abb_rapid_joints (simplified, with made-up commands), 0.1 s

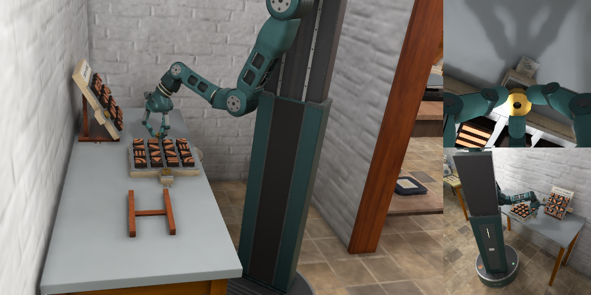R joints 97 14 91 28 -77 135, 79 -432 49, 0 0 -100, -63 78 0, 23, tips 0 -19 152, 17 10 152, -18 10 152. Torso joints 732. Base. Camera 1215 411 637, -81 -41 -41, -49 87 9
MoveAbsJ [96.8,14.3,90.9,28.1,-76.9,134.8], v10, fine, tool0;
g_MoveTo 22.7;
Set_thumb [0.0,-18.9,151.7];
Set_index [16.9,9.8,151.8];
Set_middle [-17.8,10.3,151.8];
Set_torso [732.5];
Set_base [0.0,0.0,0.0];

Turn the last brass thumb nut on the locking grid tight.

MoveAbsJ [93.0,11.5,94.9,13.2,-68.7,160.0], v600, fine, tool0;
g_MoveTo 7.7;
Set_thumb [0.0,-8.2,147.2];
Set_index [3.0,2.4,144.9];
Set_middle [-2.2,1.1,144.3];
